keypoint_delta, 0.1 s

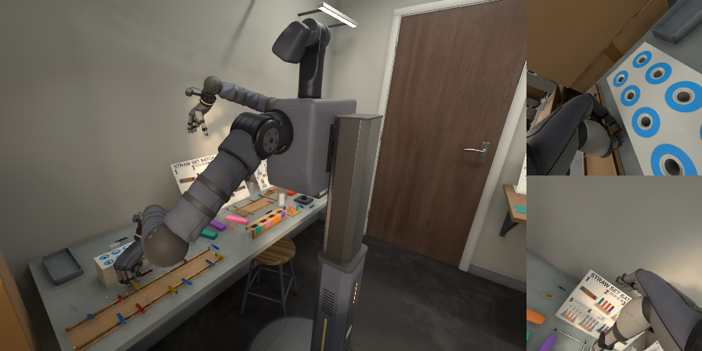R -293 165 1094, 0 100 0, -76 0 65, 96, tips 15 -12 123, 21 106 124, 4 106 125, -13 107 122, -28 104 102. L -421 582 634, 8 99 -7, 63 0 78, 0, tips 15 -35 124, 16 -56 126, 6 -44 71, -10 -40 64, -22 -39 57. Base. Camera 603, 0 32 95, 100 -1 0

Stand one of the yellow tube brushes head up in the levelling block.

L500495500497500496502500503t500498499i500502499m500500501r500500500l500500500
